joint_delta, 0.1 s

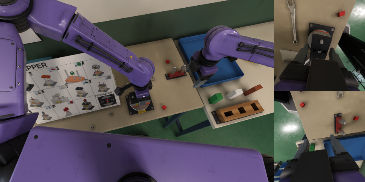R joints 110 58 64 122 -58 -92 -22, 427 -209 172, 0 0 -100, 94 34 0, 70. L joints 119 11 51 119 -62 -58 40, 344 17 103, 0 0 -100, -94 -34 0, 69. Torso joints 837. Base. Head 6 66. Camera 110 6 679, 41 4 -91, 10 -99 0

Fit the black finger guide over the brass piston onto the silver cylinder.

L500500500499501500500503 B500500500
